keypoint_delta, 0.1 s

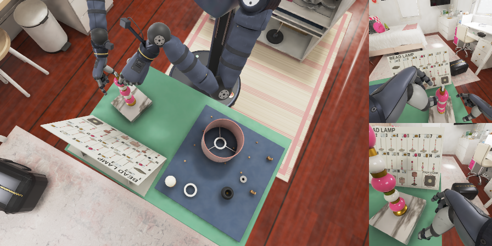R -334 1012 502, 44 82 -37, -64 0 -77, 59, tips 15 -4 125, 15 97 125, 6 43 75, -10 41 66, -22 39 59. L -218 774 420, -47 86 19, 39 0 92, 18, tips 15 -24 124, 15 -70 125, 7 -44 68, -10 -41 61, -22 -40 55. Base. Camera 1081, 0 95 30, 100 0 0

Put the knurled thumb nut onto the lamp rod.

R500500500497500496503500503t500500500i500499500m500500500r500500500l500500500 L520484491502499505498500497t500501500i500500500m499500505r500500502l501501503 B500500500
